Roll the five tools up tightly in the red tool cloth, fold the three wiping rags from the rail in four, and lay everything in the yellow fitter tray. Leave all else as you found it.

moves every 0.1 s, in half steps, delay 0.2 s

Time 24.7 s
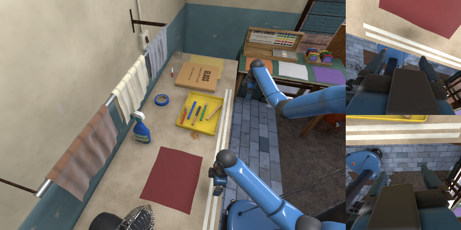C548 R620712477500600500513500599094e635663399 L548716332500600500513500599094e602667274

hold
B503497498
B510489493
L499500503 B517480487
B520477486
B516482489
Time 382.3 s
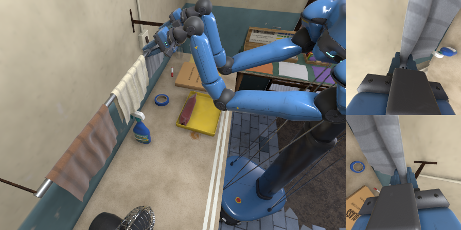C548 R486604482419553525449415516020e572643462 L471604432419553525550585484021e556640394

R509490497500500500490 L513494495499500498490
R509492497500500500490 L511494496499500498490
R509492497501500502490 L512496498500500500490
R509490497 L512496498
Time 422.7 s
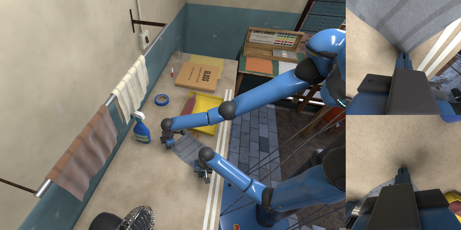C548 R491753402500600500464500593002e567668403 L537753357500600500599500488004e600702308

hold
L500508500
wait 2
R502504499 L500502500
R503500501 L500498500
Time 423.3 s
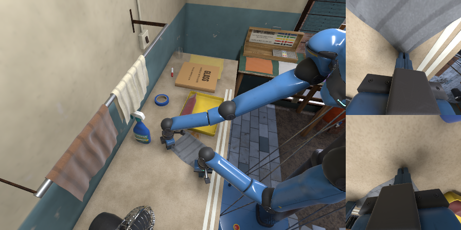C548 R491753402500600500464500593004e567668403 L537753357500600500599500488004e600702308

R503492501 L500490500
R504486501500500500510 L500484500500502500511
R515482506500496500500 L497482503500504500500
R527482512500492500521 L494484508500508500521
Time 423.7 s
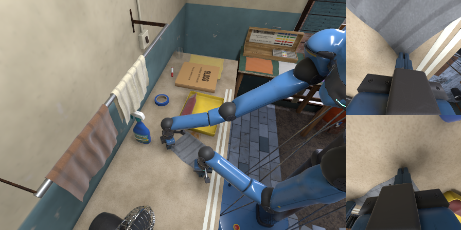C548 R492751403500600500464500593004e569671404 L537751357500600500599500487004e600702309

R543484521500488500500 L489484518500518500500
R559484528499484498526 L483484525500524500519
R570486531499482498500 L479486531498528501500
R575486527500480500510 L476488534498530501510
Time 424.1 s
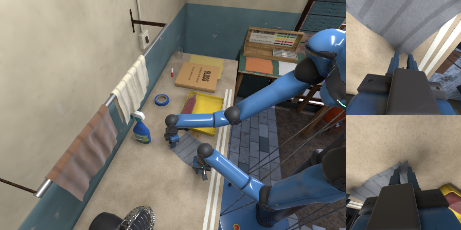C548 R501747407500600500456500590035e581682405 L535747361500600500597500475035e596701312

R577490520500480500500 L475490536500530500500
R574494512499480498503 L475492536500530500503
R577500501499482498500 L471498540500530500500
R581504491500482500504 L465504546500530500504
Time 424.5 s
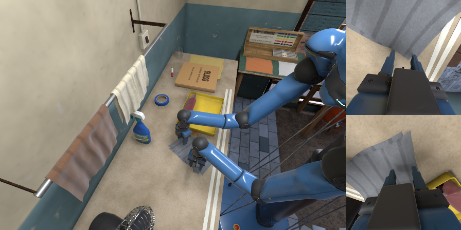C548 R517745411500600500443500582048e597693407 L529745369500600499588499453049e589699318

R586510485500484500500 L463506553502532499500
R584512486499484498504 L463506553502530499504
R568510487499488498500 L469506545500524500500
R547506490502492499500 L479504531501516502500
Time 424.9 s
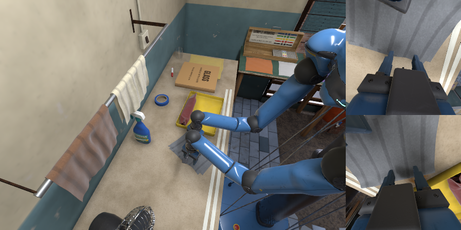C548 R536746409500600499433500574056e615700406 L521747380501600499575499434057e580693327

R523502494 L490502514501508502500
R508500497499498498500
hold
hold
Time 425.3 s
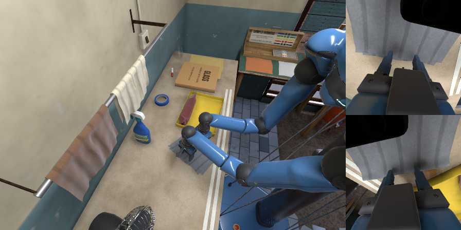C548 R542747407500600500430500571056e621701405 L518747384500600499569499428057e577691331

L500500500
hold
hold
R500502500
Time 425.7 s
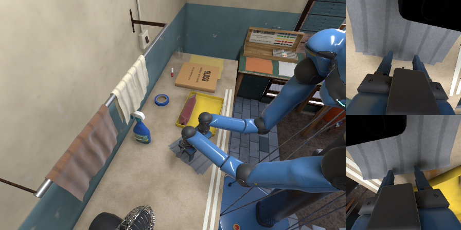C548 R542747407500600500430501571056e621701405 L518747384500600499570499428057e577691331

hold
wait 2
R501504502 L500504500
R500508500 L498510501
R502512499 L497514499
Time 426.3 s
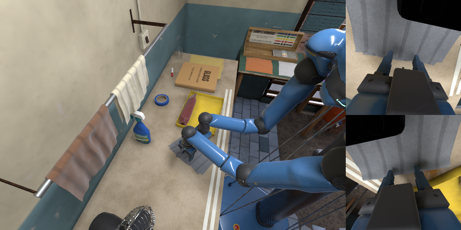C548 R542747407500600500430500571056e621701405 L518747384500600499570499428057e577691331

R502516499 L497516499
R500514500 L497516499
R500510500 L498510501
R500506500 L500504500
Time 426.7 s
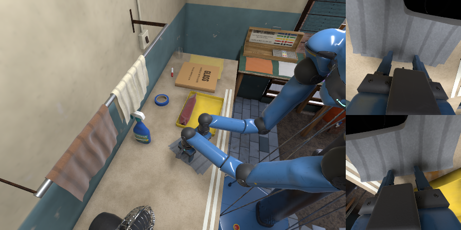C548 R542751407500600500430501571056e621701405 L518751384500600499570499428057e577691331

hold
hold
hold
L500502500
R500502500
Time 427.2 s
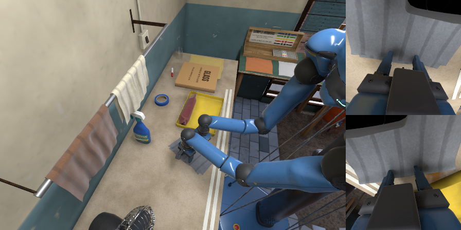C548 R542752407500600500430501571056e621701405 L518752384500600499570499428057e577691331

R500504500 L500502500
R502506499 L500502500
R502506499500500500492 L502502499500500500492
R500506500
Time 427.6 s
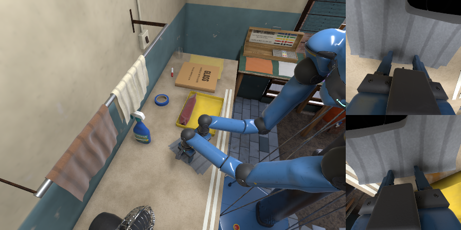C548 R542752407500600500430501571056e621701405 L518752384500600499570499428056e577691331

L500502500
hold
L500504500
hold
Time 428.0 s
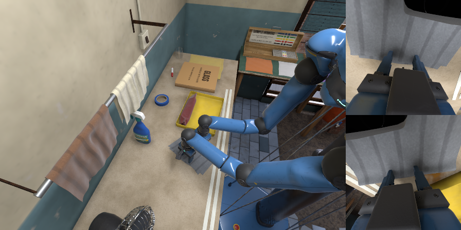C548 R542753407500600500430500571048e621701405 L518752384500600499570500428049e577691331

R502506499500500500493 L500504500499500498493
hold
L500506500
L500506500500500500500
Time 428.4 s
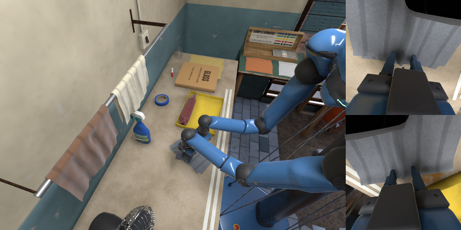C548 R542753407500600500430500571041e622701405 L518752384500600499570499428042e577691331

R500504500499500498493 L500506500500500500493
hold
R500506500 L499504498
hold
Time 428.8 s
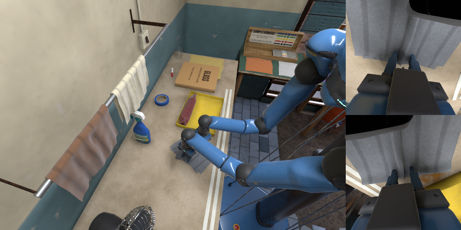C548 R542753407500600500430500571034e621701405 L518752384500600499570500428035e577691331

R500506500500500500493 L500506500499500498493
hold
hold
L499504498
R500504500499500498492 L501504497500500500493
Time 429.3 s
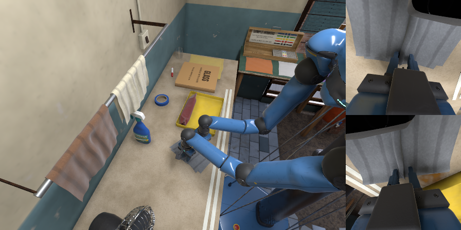C548 R542753407500600500430500571028e622701405 L518752384500600499570499428028e577690331

hold
L500504500
R503506501
R503506501500500500493 L500504500499500498492
hold
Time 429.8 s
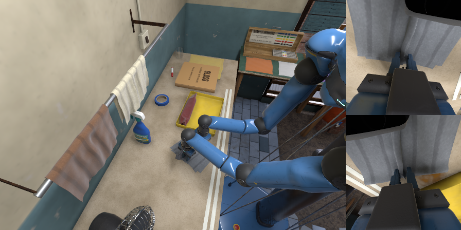C548 R542753407500600500430500571020e621701405 L518752384500600499570500428021e577691331

hold
L500504500500500500500
R500504500499500498494 L500504500500500500495
hold
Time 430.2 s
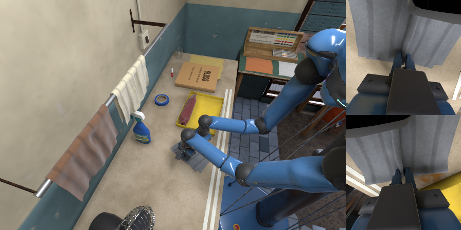C548 R542753407500600500430500571014e622701405 L518752384500600499570499428014e577691331

hold
R501506502
L500506500500500500494
L500504500500500500494
L500504500500500500495
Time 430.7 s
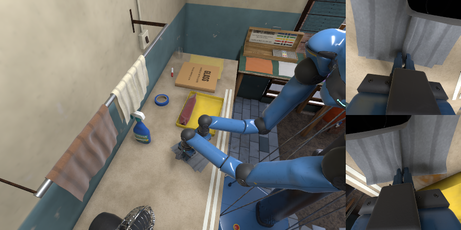C548 R542753407500600499430501571008e621701405 L518752384500600499570499428012e577691331

hold
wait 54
R500498500 L499496498
R500490500 L499488498
R500476500500500500495 L500476500
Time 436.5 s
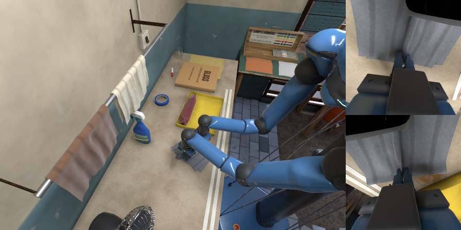C548 R542752407500600499430501571008e621701405 L518752384500600499570500428011e577691331

R500466500 L500466500
R502462499 L502462499
R502464499 L502466499
R500472500 L500474500
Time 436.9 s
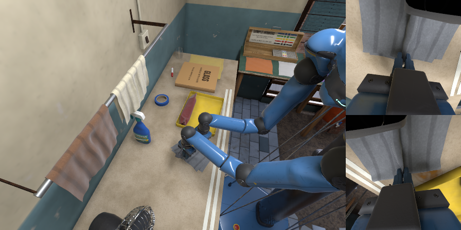C548 R542746407500600499430501571003e621701405 L518745384500600500570500428011e577691331

R500482500 L498482501
R500490500 L500490500
L500496500
hold
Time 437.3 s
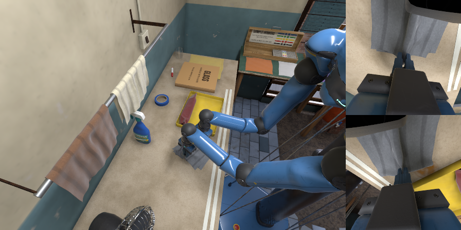C548 R542741407500600499430501571003e620701405 L518741384500600499570500428011e577691331

hold
hold
R500490500503500503500 L500490500503500501500
R500478500506500504500 L502480499505500502500
R500466500508500506500 L503466497508498506500
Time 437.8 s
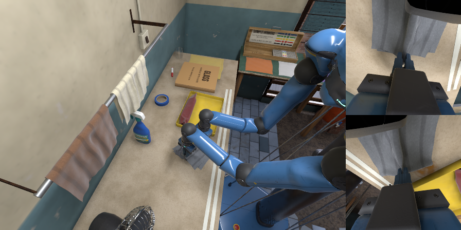C548 R542740407499600500430499571003e620701405 L518740384500600500570500428011e577691331

R500456500510500509500 L503456497510498509500
R500452500510498511500 L502454499510498511500
R501454502512498511500 L502454499510498511500
R498456505512496511500 L501456502512496511500
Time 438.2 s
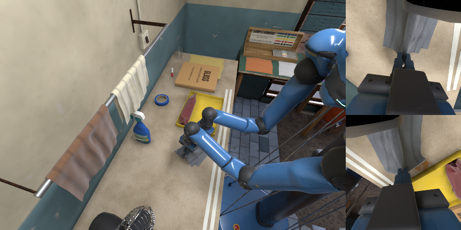C548 R542731407493599507430490571003e621701404 L518731384493599507570510430011e580693328

R493458509511492513500 L499460504512492511500
R491460516511490513500 L499460509510488511500
R488460521513488512500 L500458513511486513500
R486460526513486512500 L501462515511486513500
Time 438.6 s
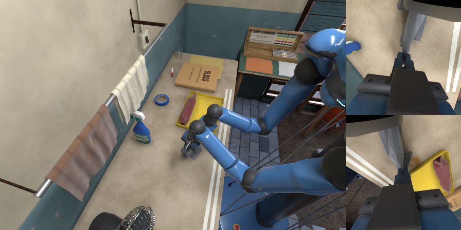C548 R541722409483597515428477565003e622701404 L518722385484597515573522435011e583695326

R485464529511484513500 L501466516511484513500
R485472531508482512500 L500472519508484512500
R488480532508484510500 L500480519506484511500
R487488536506484511500 L503488527505484509500
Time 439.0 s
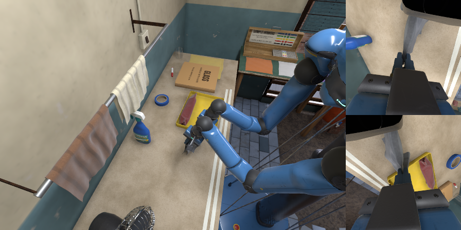C548 R537714416472594520423466554003e622701404 L518714388472594520577534446011e585695326

R487494543505484509500 L503494533505484509500
R489496553505482507500 L504494541505484507500
R488496557505482507500 L506496547504482505500
R489496555502484506500 L508496548502484506500
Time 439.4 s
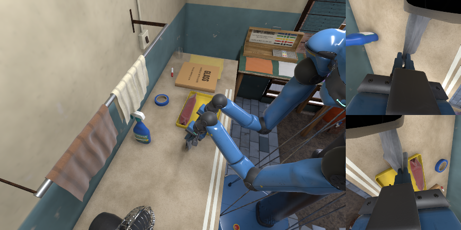C548 R535712425463591519419459542003e623702406 L519712395464591519581541458011e586695329

R490496550502486506500 L507498544502486506500
R492498539503488503500 L505498532503488503500
R496498525503492503500 L503498522503492501500
R498498511
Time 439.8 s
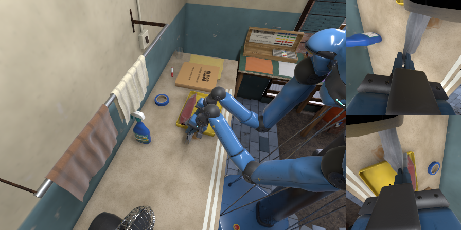C548 R532712436458589516417455532003e623701409 L520712405458589516584545468011e586692335

hold
hold
L500498500
hold
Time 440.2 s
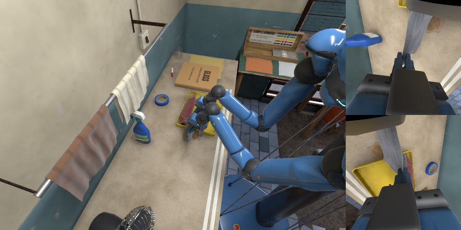C548 R532712438457589516417454531003e623701409 L520712406458589516584545469011e586692336

hold
hold
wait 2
R500500489500502500500 L497500492500502500500
R503500478499508498500 L493502481498508501500
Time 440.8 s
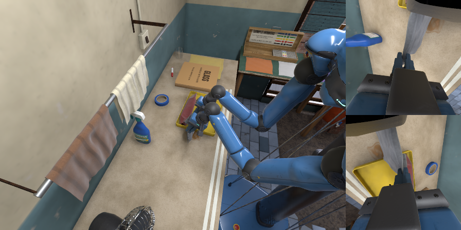C548 R532712438457589516417454531003e623701409 L520712406458589516584545469011e586692336

R503502461499512498500 L491504467497514499500
R502504446499516498500 L487504456499518498500
R503504435497520497500 L482504447499520498500
R505506430497522497500 L480506443497522497500
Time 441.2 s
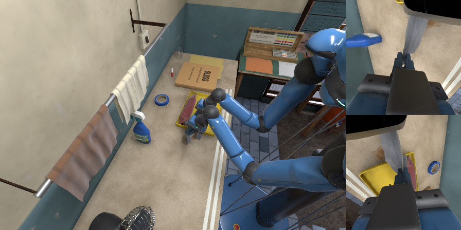C548 R532712430460589520419455539003e623702407 L518712400460590519581544461011e586694331

R507508434496524495500 L482508449496524495500
R506510439496524495500 L485510452496522495500
R509514440494522494500 L487514456494522496500
R512520443493522492500 L491518461493524492500
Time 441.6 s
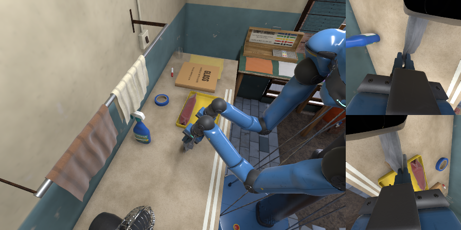C548 R534714415467591524426459554003e622701404 L514714388467591524574541446011e585696324

R511524452490520489500 L493524467490520491500
R508528463490516489500 L495528474490516489500
R504528482490510489500 L496528489490510489500
R497526499488504489500 L494526502490502491500
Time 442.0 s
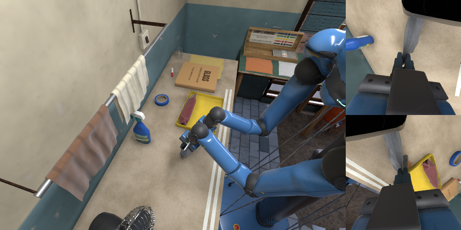C548 R536720404477595523433468567003e619701402 L512720380477595522567532433011e583696322

R494526508489500491500 L493526509490500491500
R493528509490498491500 L493526509490500491500
R494528506490500491500 L494526506490500491500
R495526504490500491500 L495528504490498491500
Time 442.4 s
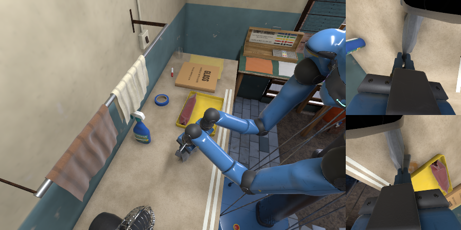C548 R535726405485598515431479570003e617700402 L511726381485598515568521430011e579694325

R496530501490500491500 L496530501489498491500
R500534500488500489500 L500534500488500489500
R502534499488500489500 L502534499490500489500
R502534499488500489500 L504534499490500489500
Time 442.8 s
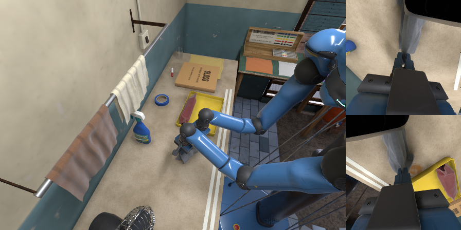C548 R534733405493600507430490571003e614700404 L510733382493600507570510429011e575691329

R502528499490500491500 L502526499490500491500
R502518499494500494500 L501518497494500494500
R502508499
hold
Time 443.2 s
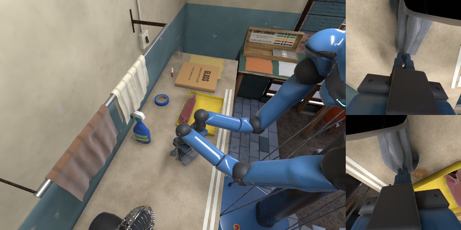C548 R534739405500600500430500571003e612699405 L510739382500600500570500429011e572688332

L502500499
hold
hold
hold
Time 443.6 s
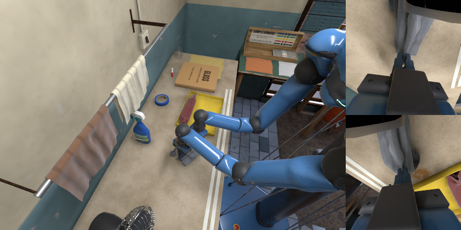C548 R535739405500600500430500571003e612699405 L510739382500600500570500429011e572688331

hold
hold
R500498500500500500514 L500496500
R500498500500500500531 L500494500500498500500
R500498500 L500494500500496500500
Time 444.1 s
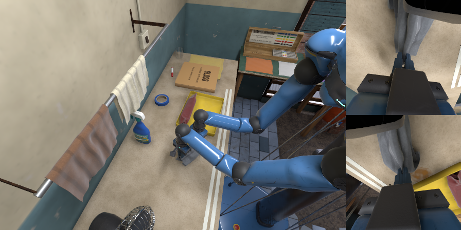C548 R534739405500600500430500571003e612699405 L510739382500600500570500429011e572688331

R501496502500502500533 L500494500500494500500
R499486509499500504500 L498482501501482504500
R500476517497496510523 L497470503503470508500
R501472521496496512500 L499464503505466509500
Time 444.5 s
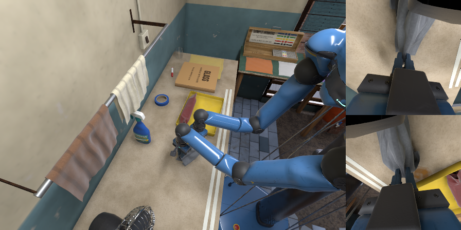C548 R534738406498600500430499572030e613699405 L510737382499600500575501434011e572688331

R502470523496496512500 L499464503505464509500
R501470521496496512500 L498464501505464509500
R499472522496496512504 L496466501505466509500
R499474522498496511500 L496466501507466508500
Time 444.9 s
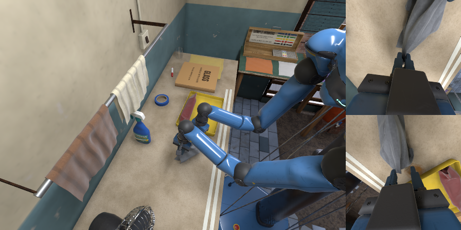C548 R534731411489599496428495569038e616700407 L510729382491600503590509457011e574690331

R499472522498496511503 L497464503507466508500
R500470523496498512500 L499464503507466508500
R500472523496498514500 L498464501509464507500
R499472522498498513500 L496466501509464507500
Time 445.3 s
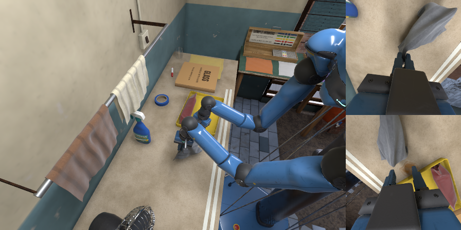C548 R534725416480598493427490568045e618700408 L509721383484599505597517483011e575690331

R501472521498496511504 L497464503509466507500
R501472521496496512500 L497464503511466509500
R499472522496498512500 L496466501513466508500
R498476520494498508500 L498468501514468504500
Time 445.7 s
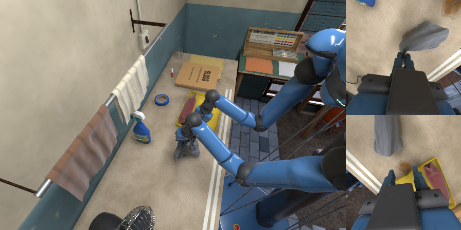C548 R534719420471595490426484566049e620701409 L508713383476597507597523511011e576691331

R497478516492496507503 L498468501515470501500
R496480514490496508500 L496470501518470502500
R496482514489496506500 L496472501520470502500
R498482513489496506500 L498472501519470500500
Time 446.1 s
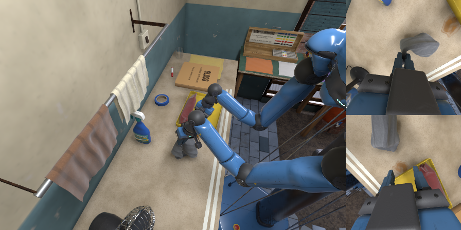C548 R534714424465592483426484565052e619700411 L507706383471595513590523537011e576691330

R499480515489496506503 L498470501519472500500
R499480515490496508500 L496470501519472500500
R497482516490496508500 L496472499519470500500
R496482514489496506500 L496470501520470497500
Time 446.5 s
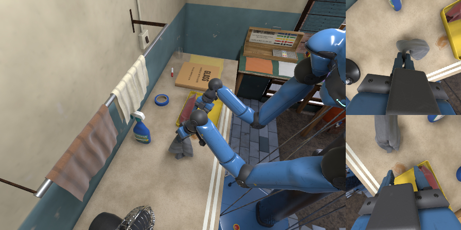C548 R533710428461589475425485564055e618700414 L507700384467593520579515559011e576691330

R498480513489496506503 L498470501520470497500
R499480515490496508500 L498470501520472497500
R497480516490496508500 L496472501520472497500
R498480513490496508500 L496470501522472497500
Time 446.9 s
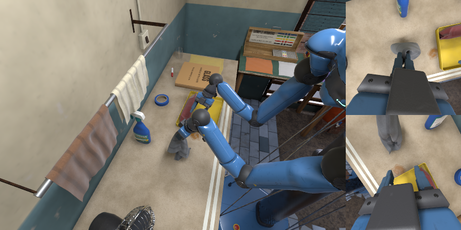C548 R532705431457584466423486563058e616699417 L506693384464590526563503577011e575691329

R498480513490496508503 L498470501522470497500
R496480514490496508500 L498472501521470495500
R496480514490498508500 L496470501521472495500
R499482515490498508500 L496470501521472495500
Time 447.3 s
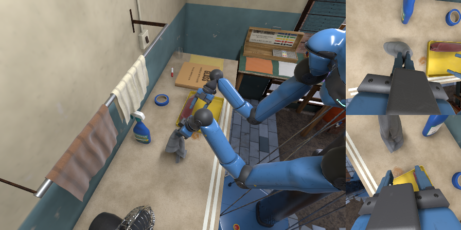C548 R532701434454578459422487561061e615698421 L505687384460586532544487589010e575691329

R499482515490498508503 L496470501523472494500
R499480515490498508500 L498470501523474494500
R498480513492496507500 L498470501523474494500
R498484507492496507500 L498472501524476490500
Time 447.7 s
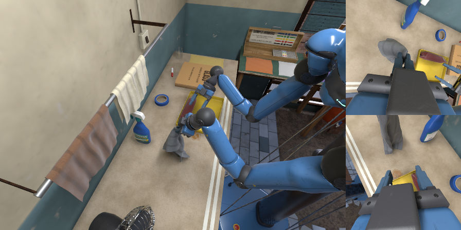C548 R531697438450572452422487561064e614697424 L505680384457582538523470592010e574690329

R497486499491498505500 L500474500524478485500
R497486497493498505500 L501476497526480483500
R497486497493498505503 L501478497525480481500
R499486496493498505500 L502476499525480481500
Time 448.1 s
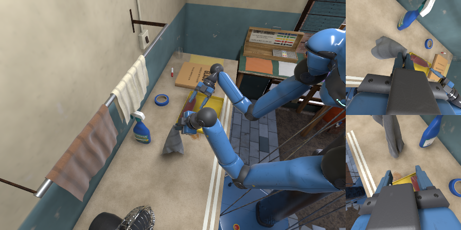C548 R531694438448567447421487560064e613697426 L504675384458579545503451587010e572689328

R499486496493498505500 L503474501525480481500
R499488498493498505500 L502474499525480481500
R499488498491498505500 L502476499523482479500
R497486497492498507500 L502476499523482479500
